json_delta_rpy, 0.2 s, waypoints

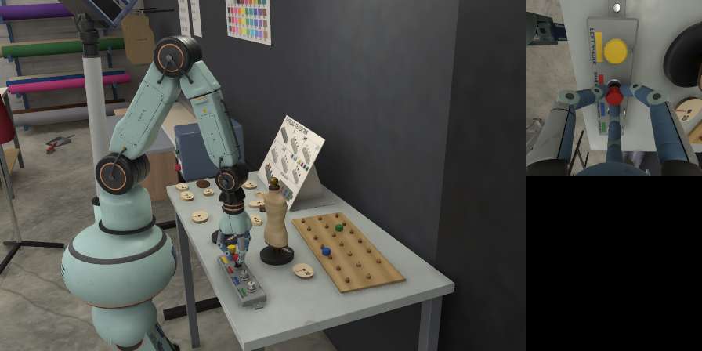R 265 -182 61, -1 1 -100, 87 -49 -1, 20, tips 0 -18 146, 16 8 146, -15 9 146. Base. Camera -75 -1384 782, 32 88 -35, 93 -35 -5

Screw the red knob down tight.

{"arm": {"position": {"x": 0.2, "y": -0.2, "z": 0.7}, "rotation": {"roll": -0.5, "pitch": -0.2, "yaw": -25.0}, "grip": 0.04, "thumb": {"thumb_x": 0.0, "thumb_y": 15.7, "thumb_z": -7.3}, "index": {"index_x": -21.7, "index_y": -9.1, "index_z": -12.9}, "middle": {"middle_x": 19.0, "middle_y": -12.4, "middle_z": -11.9}}, "base": {"forward": 0.2, "left": -0.1, "turn_left": 0.0}}
